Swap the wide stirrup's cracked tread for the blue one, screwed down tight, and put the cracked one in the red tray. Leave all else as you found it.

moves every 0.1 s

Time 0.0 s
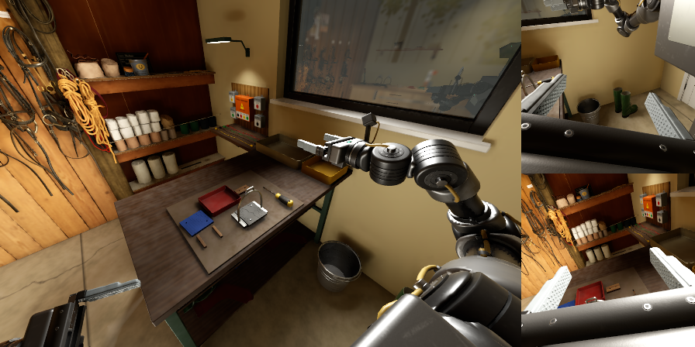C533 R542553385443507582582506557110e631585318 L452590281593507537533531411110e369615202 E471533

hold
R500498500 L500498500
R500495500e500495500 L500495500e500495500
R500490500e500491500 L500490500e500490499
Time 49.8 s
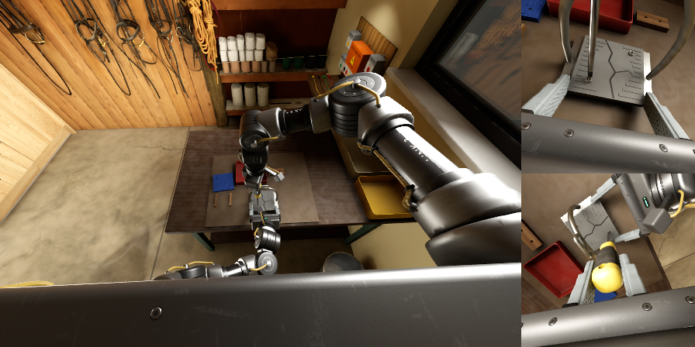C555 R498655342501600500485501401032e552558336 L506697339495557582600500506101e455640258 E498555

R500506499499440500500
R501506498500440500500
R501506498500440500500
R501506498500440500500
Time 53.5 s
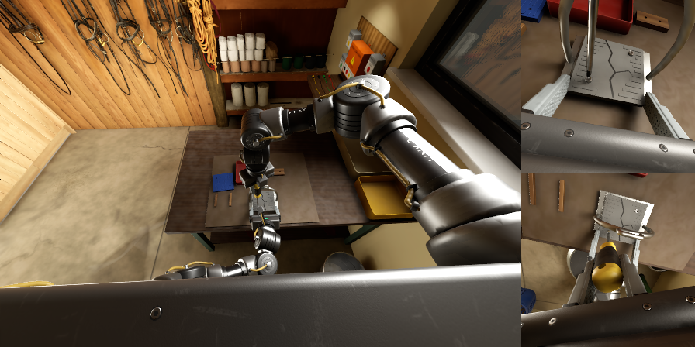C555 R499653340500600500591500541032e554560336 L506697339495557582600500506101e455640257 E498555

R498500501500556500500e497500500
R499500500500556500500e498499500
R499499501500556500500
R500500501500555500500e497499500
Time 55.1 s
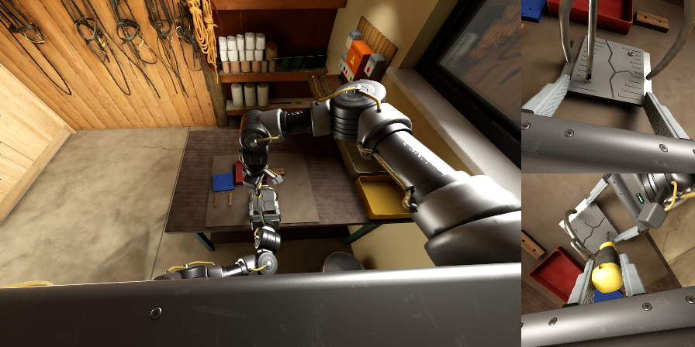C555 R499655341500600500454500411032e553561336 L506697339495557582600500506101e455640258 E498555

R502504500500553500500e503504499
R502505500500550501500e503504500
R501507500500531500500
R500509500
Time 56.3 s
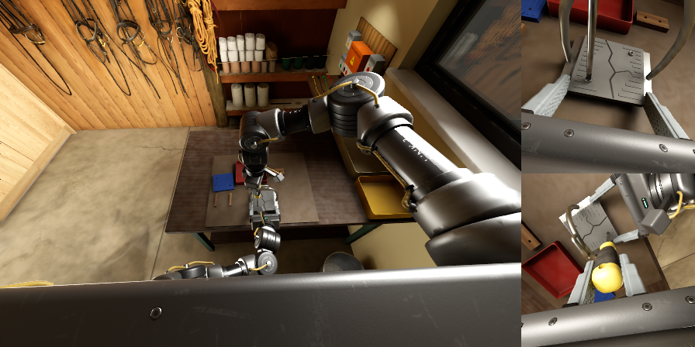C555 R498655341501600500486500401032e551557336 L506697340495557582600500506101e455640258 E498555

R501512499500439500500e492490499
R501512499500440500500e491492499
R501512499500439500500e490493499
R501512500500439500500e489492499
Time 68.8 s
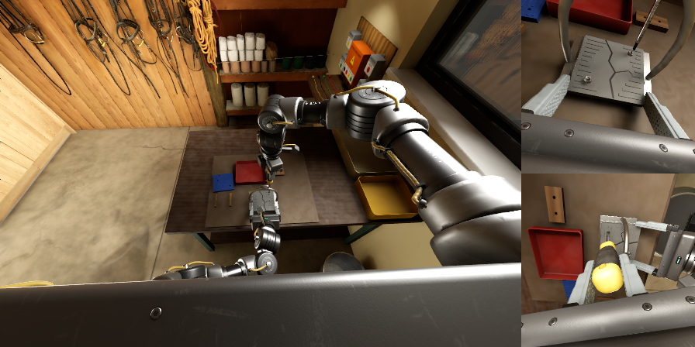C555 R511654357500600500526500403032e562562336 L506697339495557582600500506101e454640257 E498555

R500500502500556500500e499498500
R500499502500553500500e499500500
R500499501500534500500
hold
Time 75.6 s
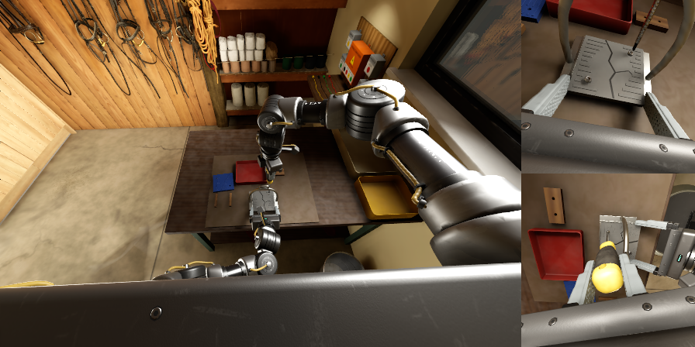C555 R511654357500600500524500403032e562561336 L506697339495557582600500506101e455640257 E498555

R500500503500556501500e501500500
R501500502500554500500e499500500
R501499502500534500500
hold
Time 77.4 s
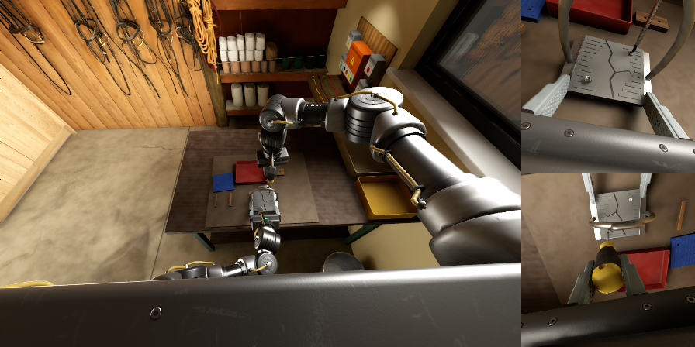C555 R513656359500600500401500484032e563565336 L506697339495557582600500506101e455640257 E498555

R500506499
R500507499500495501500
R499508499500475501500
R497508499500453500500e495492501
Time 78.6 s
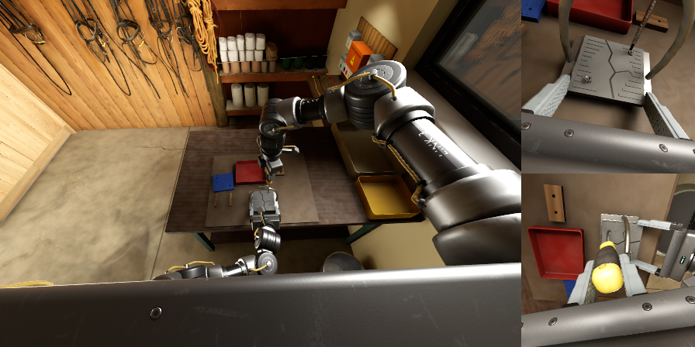C555 R511655358499600501545502411032e559553338 L506697339495557582600500506101e455640258 E498555

R504507497499439498500e488487500
R504507497500439498500e493495499
R505507498500439498500e497501501
R506507499500439498500e499503500
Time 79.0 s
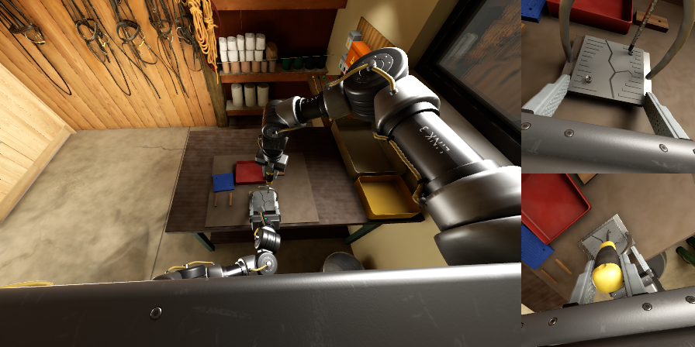C555 R512656357498600501598502479032e558548338 L506697339495557582600500506101e455640258 E498555

R506507500500439498500e499504500
R506507501500440498500e499506501
R505507502501439498500e498505501
R505507502501439498500e496502501
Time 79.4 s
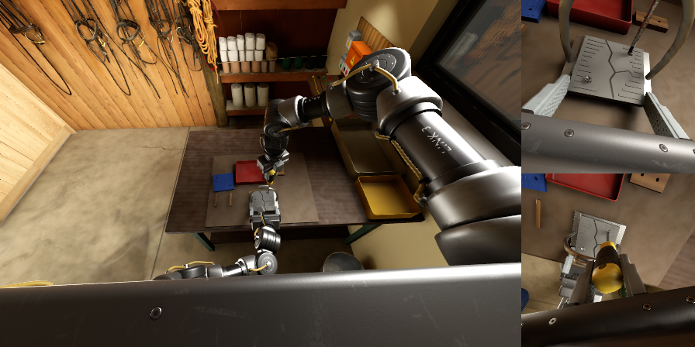C555 R513656357498600499578502563032e559549338 L506697339495557582600500506101e455640258 E498555

R504507503502440498500e496503500
R503507503502440498500e497506500
R503507504502440499500e497505501
R502507505502440499500e496503500 Le500500498
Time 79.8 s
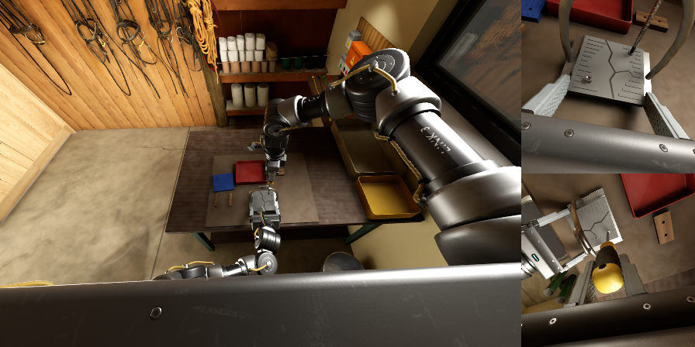C555 R514657357499600499501501600032e559550338 L506698339495557582600500506101e455640258 E498555

R502507505501439499500e495504501
R501507505502444499500e495502501
R501507504502464500500
hold
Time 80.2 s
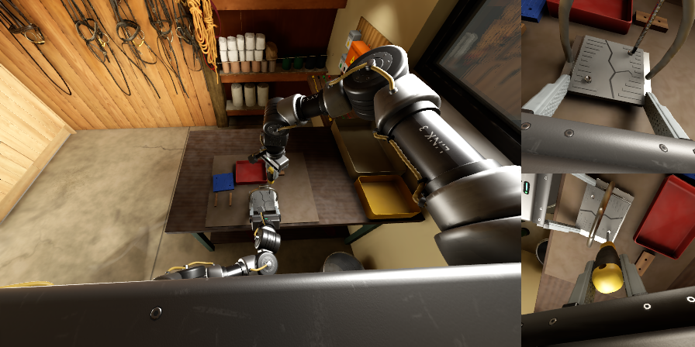C555 R514655359499600498433501574032e558547338 L506697339495557582600500506101e455640258 E498555

hold
hold
R501503502
R501499502502503499500
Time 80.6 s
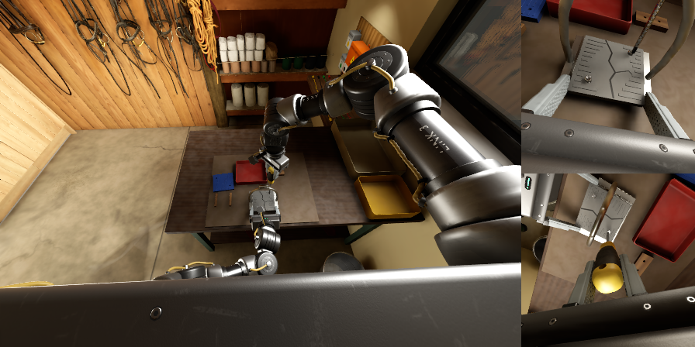C555 R514655359499600499432500573032e558547337 L506697339495557582600500506101e455640258 E498555

R502497501501522499500
R502496499501544499500
R501498496500555500500
R500499495500556500500
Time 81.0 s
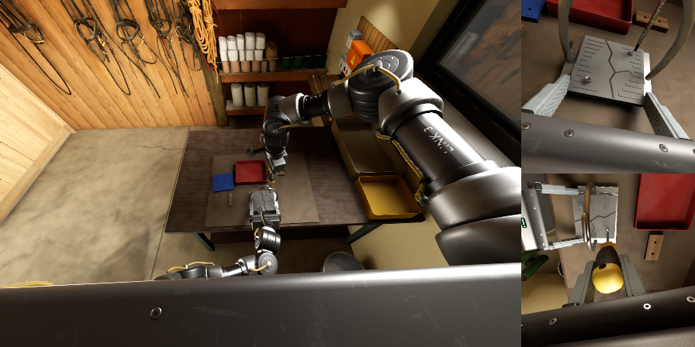C555 R514654358500600500480500598032e561550337 L506697339495557582600500506101e455640257 E498555

R500500496500557500500
R499500497500557500500
R498500497500558500500
R497500497500558500500
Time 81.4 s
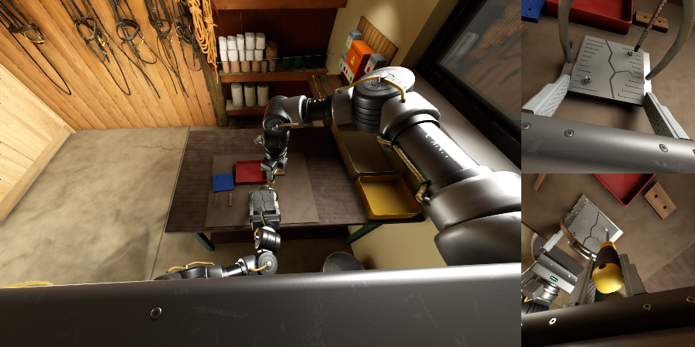C555 R514654356500600500561500579032e564557337 L506697339495557582600500506101e455640257 E498555

R497500498500557500500
R497500499500557500500
R497500499500557500500e497503500
R496500500500557500500e496498500
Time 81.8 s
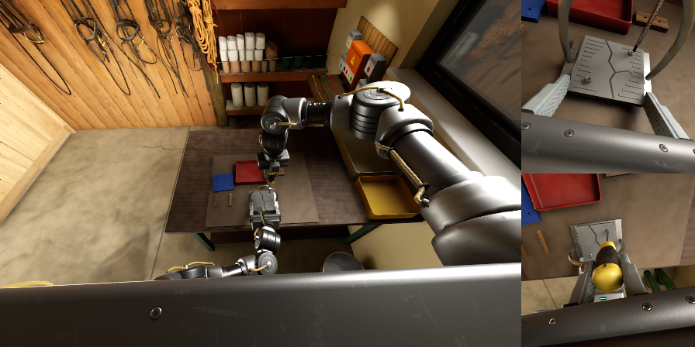C555 R513654356500600500600500506032e565562336 L506697339495557582600500506101e455640257 E498555

R496499501500557500500e495499500
R497499501500557500500e496499500
R497500502500556500500e496500500
R498500502500557500500e496501500
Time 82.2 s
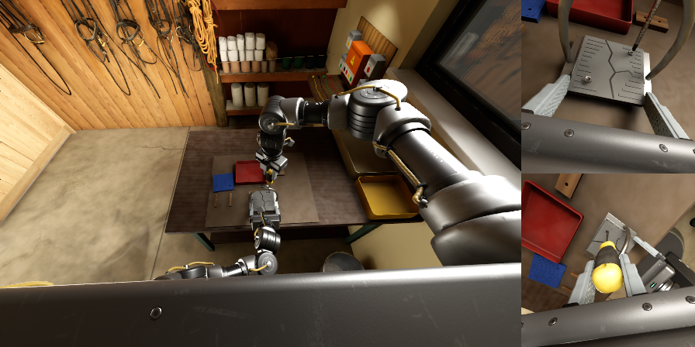C555 R511654356500600500571500429032e563561337 L506697339495557582600500506101e455640257 E498555

R499499503500557500500e497502500
R499500503500557500500e497500500
R500500503500557500500e498500500
R500499503500554500500e499498500
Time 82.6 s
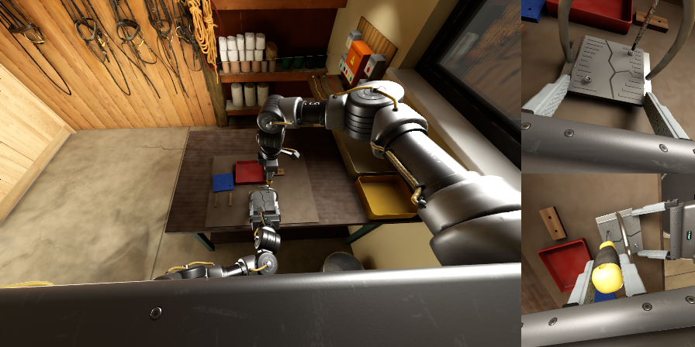C555 R511654358500600500493500400032e562562336 L506697339495557582600500506101e455640257 E498555

R500500501500534500500
R500500500
hold
R501500500500500500500
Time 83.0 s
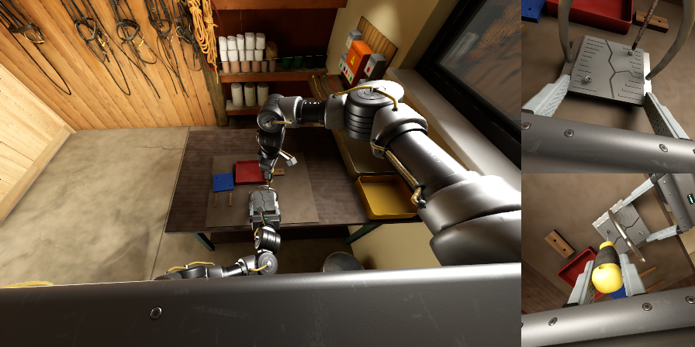C555 R511654358500600500464500407032e562562336 L506697339495557582600500506101e455640257 E498555

R500500500500503500500
R500501501500515500500
R500502501500527500500e501504499
R501502501500533500500e502499499
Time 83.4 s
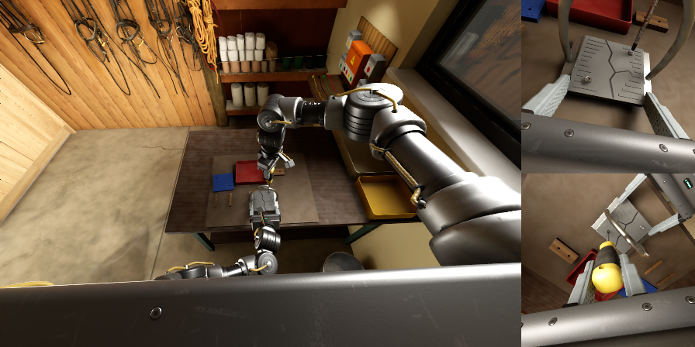C555 R511655359500600500444500417032e562563336 L506697339495557582600500506101e455640257 E498555

R502501501500534500500
R502500501500535500500e501502500
R502501501500535500500e502498500
R502500501500534500500
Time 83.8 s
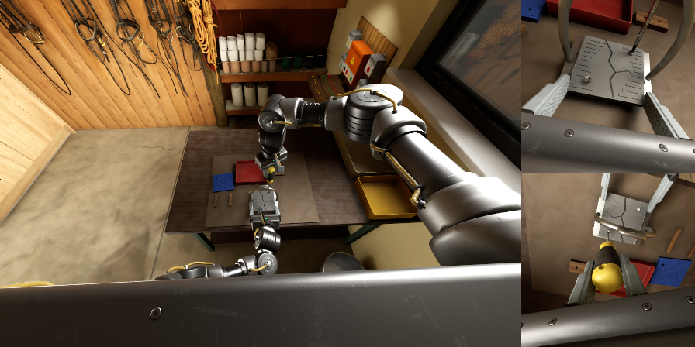C555 R512655359500600500410500456032e562563336 L506697339495557582600500506101e455640257 E498555

R502500500500532500500
R502502500500520500500
R501504500500507500500
R500506500e499501499
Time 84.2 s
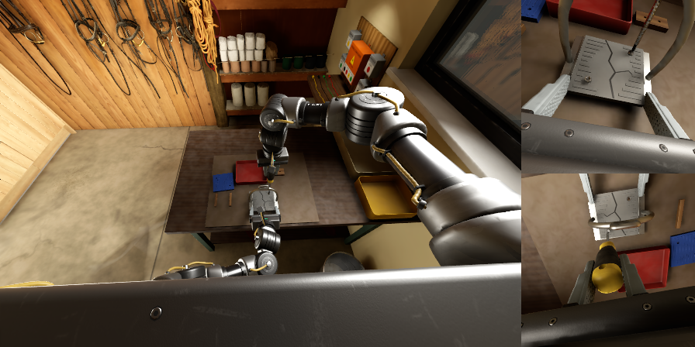C555 R512655359500600500401500485032e563565336 L506697339495557582600500506101e455640257 E498555

R500508500500496500500e497500500
R499508499500475500500
R497508499500452500500
R498508498500442500500
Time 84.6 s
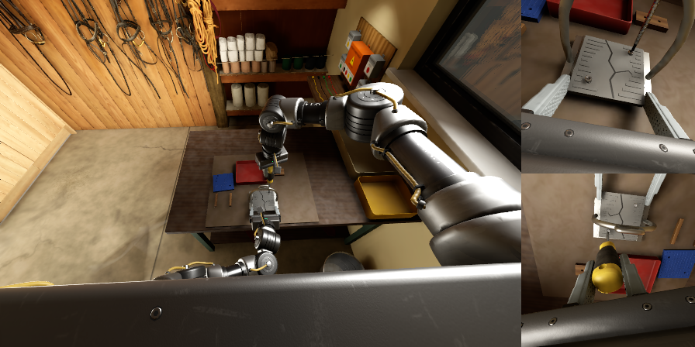C555 R512655360500600500412500452032e562562337 L506697339495557582600500506101e455640258 E498555

R499508496500440500500e493489502
R500508496500439500500e494492502
R500508496499439499500e493493500
R501508496499440499500e491492501
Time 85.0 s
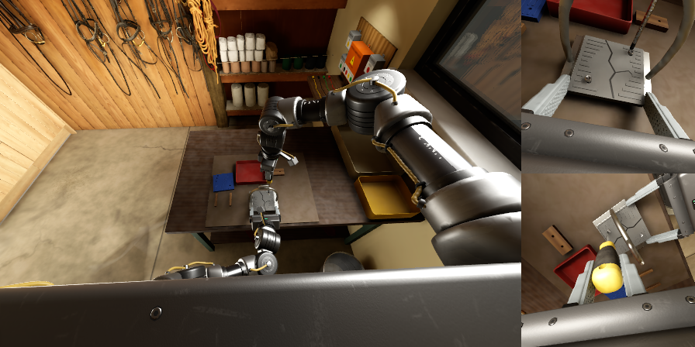C555 R511655359499600501481501402032e561557338 L506697339495557582600500506101e455640258 E498555

R501508496499439498500e490489499
R502508496500439498500e489489500
R503508496500439499500e491488500
R504508497499439499500e492491499
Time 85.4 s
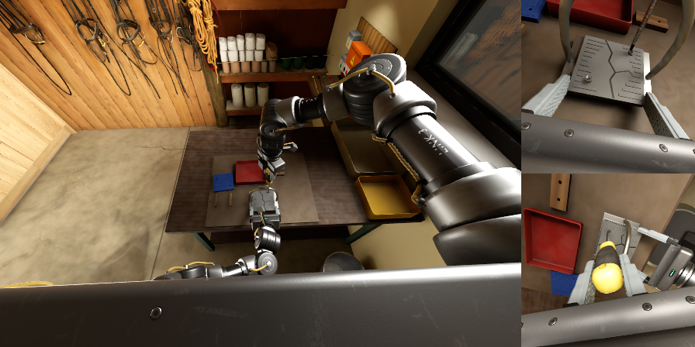C555 R511655357499600501564502423032e558550338 L506697339495557582600500506101e455640258 E498555

R504508498499439498500e494499500
R505508498500440498500e499504501
R505508499500440498500e499505501
R506508500500440498500e499505501
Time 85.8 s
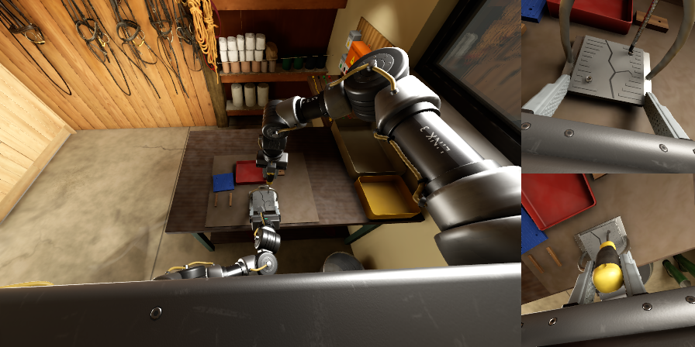C555 R512655357499600501600501501032e558548338 L506697339495557582600500506101e455640258 E498555

R506508501500439498500e499506501
R505508501500439498500e498505501
R505508502501440498500e496501501
R504508503501439498500e496504500
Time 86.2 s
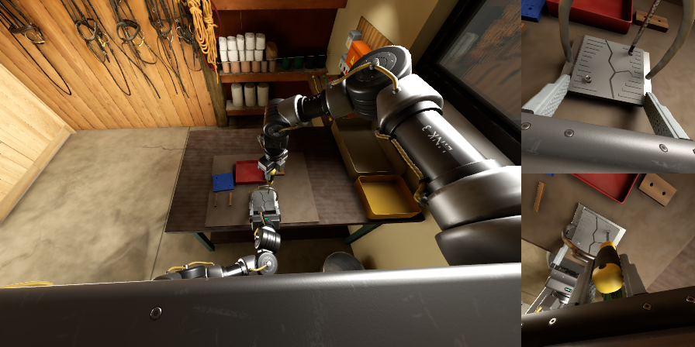C555 R513655357498600500562501578032e559547338 L506697339495557582600500506101e455640258 E498555

R504508504501439498500e498508501
R503508504501439499500e497505501
R502508504501439499500e496505500
R502508504502439499500e497505500
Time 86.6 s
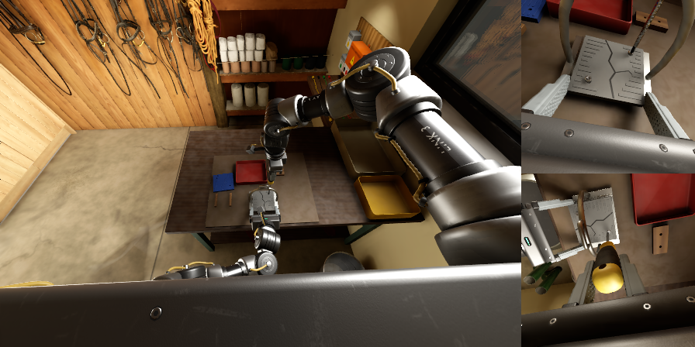C555 R514655358499600499478501598032e558548338 L506697339495557582600500506101e455640258 E498555

R502508504502444499500
R502508504501464499500
R501508503501486499500
hold
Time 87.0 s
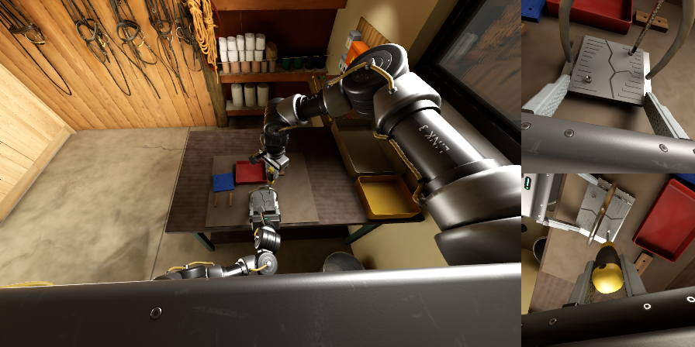C555 R514655359499600499432500573032e557547338 L506697339495557582600500506101e455640258 E498555

hold
R502504501
R502500501501503499500
R502498501501523499500
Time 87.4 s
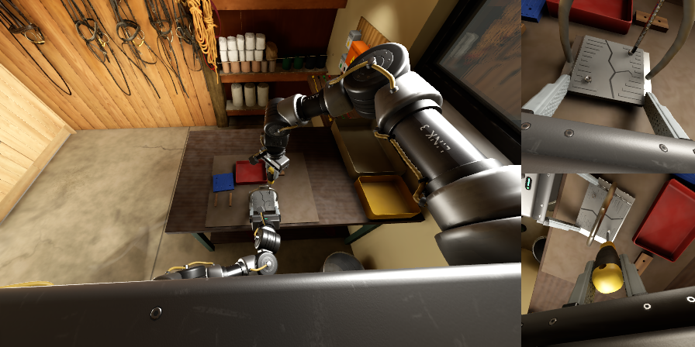C555 R514655358499600499433500574032e558547337 L506697339495557582600500506101e455640257 E498555

R502497499501544499500
R501497496500554500500
R500498495500556500500
R500500496500557500500
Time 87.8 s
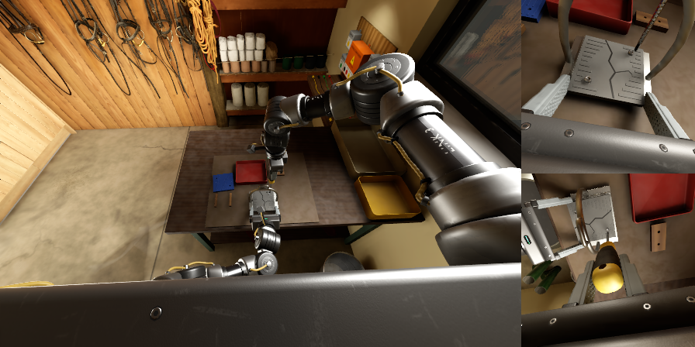C555 R514654357500600500501500600032e562551337 L506697339495557582600500506101e455640257 E498555

R498500497500557500500
R498500497500557500500
R497500497500557500500
R497500498500557500500
